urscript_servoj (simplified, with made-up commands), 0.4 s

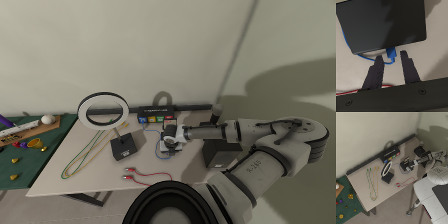R joints 65 104 -113 141 74 -64 71, 555 0 60, 11 0 -99, 13 -99 1, 30. Torso joints 668. Base. Camera 252 3 683, 72 3 -70, 4 -100 0
servoj([1.1318, 1.8113, -1.9754, 2.4694, 1.2885, -1.1088, 1.2467])
rq_move(186)
set_torso([0.668])
set_base([0.000, 0.000, 0.0000])

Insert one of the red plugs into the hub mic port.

servoj([1.0795, 1.8594, -1.8890, 2.5098, 1.3960, -1.1279, 1.1078])
set_base([0.000, 0.000, 0.0001])
